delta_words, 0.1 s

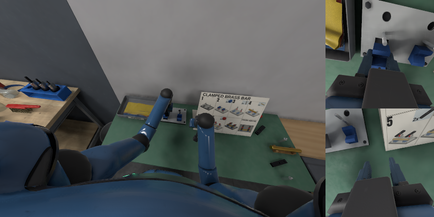R 210 652 327, 5 93 36, 99 0 -14, 45. L 23 713 457, -1 100 0, 99 1 -15, 35. Base. Head 9 54. Camera 1621, 0 81 58, 100 0 0

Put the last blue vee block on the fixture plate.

R right 0 L right 1 down 9 away 3 tipaway 0 close 35 B500500500
